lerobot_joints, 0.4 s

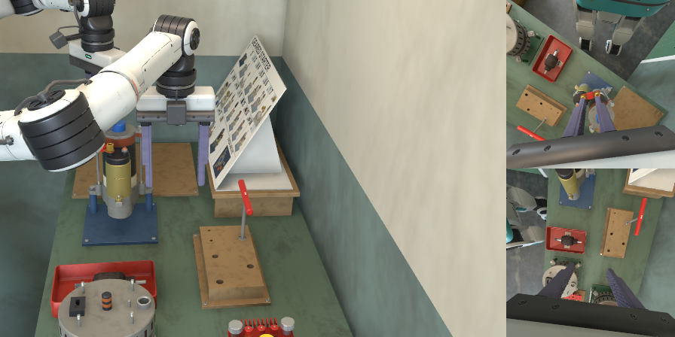R joints 138 64 -121 105 -68 97 -27, 408 -346 289, 0 -1 -100, 90 -43 1, 80. L joints 106 6 -84 88 -74 98 -78, 397 -40 275, 1 0 -100, -30 95 0, 23. Torso joints 359. Base. Camera -68 -1226 846, 52 71 -47, 82 -56 7
{"right_j1.pos": 137.8, "right_j2.pos": 63.5, "right_j3.pos": -121.0, "right_j4.pos": 105.4, "right_j5.pos": -68.0, "right_j6.pos": 97.3, "right_j7.pos": -26.9, "right_grip.pos": 63, "left_j1.pos": 106.5, "left_j2.pos": 5.8, "left_j3.pos": -83.8, "left_j4.pos": 88.2, "left_j5.pos": -74.1, "left_j6.pos": 98.1, "left_j7.pos": -78.2, "left_grip.pos": 18, "t1.pos": 358.9, "forward.pos": 0.0, "left.pos": 0.0, "turn_left.pos": 0.0}

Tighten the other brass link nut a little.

{"right_j1.pos": 137.8, "right_j2.pos": 63.5, "right_j3.pos": -121.0, "right_j4.pos": 105.5, "right_j5.pos": -68.1, "right_j6.pos": 97.3, "right_j7.pos": -26.9, "right_grip.pos": 63, "left_j1.pos": 109.3, "left_j2.pos": 8.9, "left_j3.pos": -87.1, "left_j4.pos": 92.0, "left_j5.pos": -70.8, "left_j6.pos": 95.1, "left_j7.pos": -40.5, "left_grip.pos": 18, "t1.pos": 359.1, "forward.pos": -0.2, "left.pos": 0.0, "turn_left.pos": 0.0}
